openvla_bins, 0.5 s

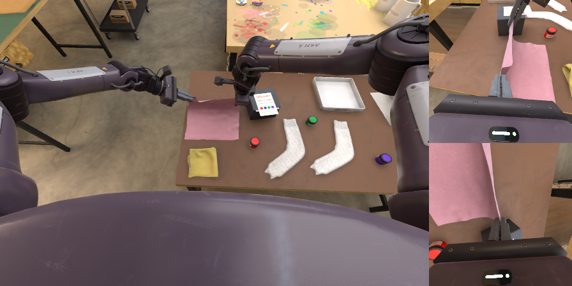R 102 -184 729, 2 10 99, 5 -99 10, 2. L -106 -190 738, 76 16 63, 9 94 -34, 2. Base. Camera 658, 0 -45 -89

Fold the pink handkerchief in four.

126 148 110 146 128 128 0 128 149 108 136 119 122 0 128 128 128
